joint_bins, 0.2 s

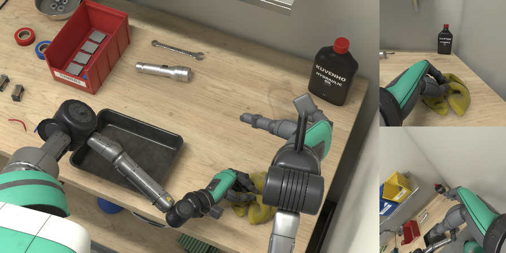R joints 128 19 -73 62 -68 74 -93, 486 73 639, -14 86 -49, 95 -2 -31, 96, tips 15 -12 123, 21 106 124, 4 106 125, -13 107 122, -28 104 102. L joints 52 56 -87 109 -19 -71 152, 545 230 35, 72 -22 -65, -54 -78 -33, 0, tips 16 -35 125, 22 -49 125, 6 -51 125, -12 -47 121, -26 -49 110. Torso joints 346. Camera 196 -371 1413, 16 52 -84, 94 -34 -3

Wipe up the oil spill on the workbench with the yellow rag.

128 128 128 128 128 128 128 255 128 128 128 128 128 128 128 128 128 128 128 128 128 128 128 127 118 130 125 129 122 124 0 128 128 128 128 128 128 128 128 128 129 132 126 128 128 128 128
